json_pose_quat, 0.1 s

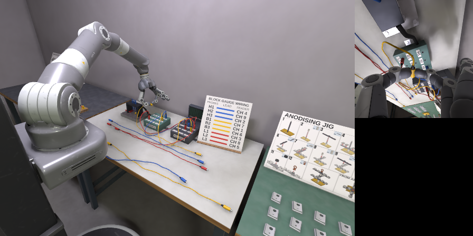R 693 256 139, 1 -28 -96, 95 -30 9, 6, tips 0 -18 158, 30 116 164, 0 11 160, -30 116 163. Camera -100 -551 667, 70 52 -49, 61 -79 4
{"arm": {"position": [0.693, 0.256, 0.139], "rotation": [0.116, 0.801, 0.582, -0.078], "gripper": 0.006, "thumb": [0.000, -0.018, 0.158], "index": [0.030, 0.116, 0.164], "middle": [0.000, 0.011, 0.160], "ring": [-0.030, 0.116, 0.163]}}

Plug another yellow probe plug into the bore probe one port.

{"arm": {"position": [0.659, 0.252, 0.149], "rotation": [0.116, 0.801, 0.581, -0.079], "gripper": 0.000, "thumb": [0.000, -0.015, 0.157], "middle": [0.000, 0.006, 0.158], "ring": [-0.030, 0.116, 0.164]}}
